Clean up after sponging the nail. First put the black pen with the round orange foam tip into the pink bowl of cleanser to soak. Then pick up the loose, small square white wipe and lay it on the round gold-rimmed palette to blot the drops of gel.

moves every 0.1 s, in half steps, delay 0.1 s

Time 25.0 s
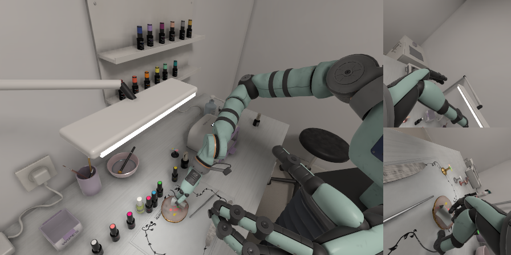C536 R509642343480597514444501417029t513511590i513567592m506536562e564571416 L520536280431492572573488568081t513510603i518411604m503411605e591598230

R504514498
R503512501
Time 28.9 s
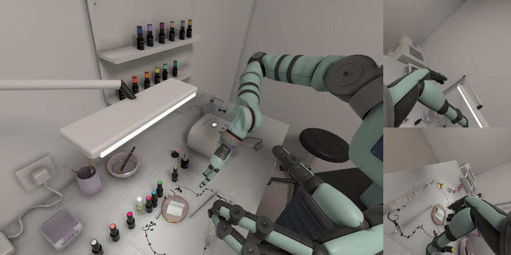C536 R528617348480597514444501417061t513490603i513589604m506536562e572554429 L520536281431492572573488568081t513510603i518411604m503411605e591598230

hold
hold
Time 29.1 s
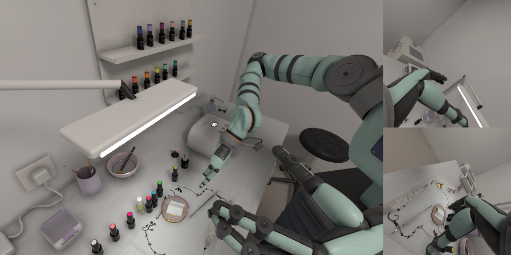C536 R528617348480597514444501417061t513490603i513589604m506536562e572554429 L520536280431492572573488568081t513510603i518411604m503411605e591598230

hold
hold
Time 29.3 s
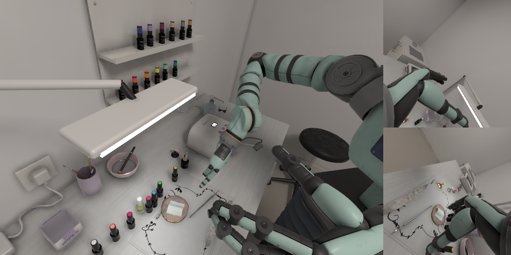C536 R527617348480597514444501417061t513490603i513589604m506536562e572554429 L520536280431492572573488568081t513510603i518411604m503411605e591598230

hold
hold
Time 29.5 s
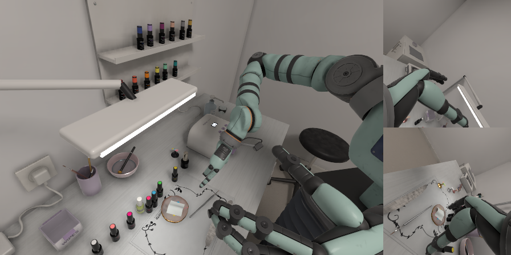C536 R528617348480597514444501417061t513490603i513589604m506536562e572554429 L520536280431492572573488568081t513510603i518411604m503411605e591598230

done
